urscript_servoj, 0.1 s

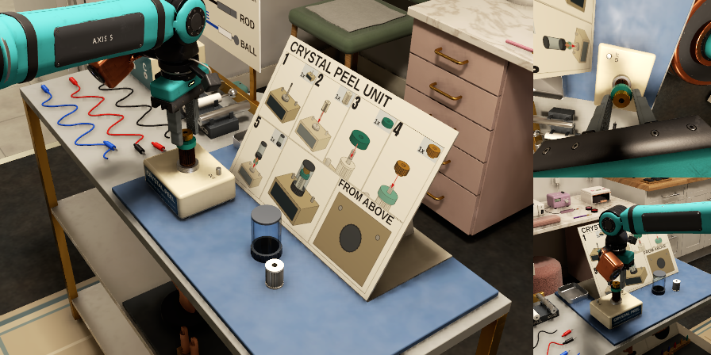R joints -3 -3 105 0 78 -92, 619 25 146, 0 -1 -100, -100 -9 0, 36. Camera -167 -750 820, 65 49 -58, 60 -80 0
servoj([-0.0473, -0.0585, 1.8297, -0.0066, 1.3700, -1.6112])
rq_move(172)

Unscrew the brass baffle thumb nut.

servoj([-0.0464, -0.0602, 1.8318, -0.0016, 1.3655, -1.0633])
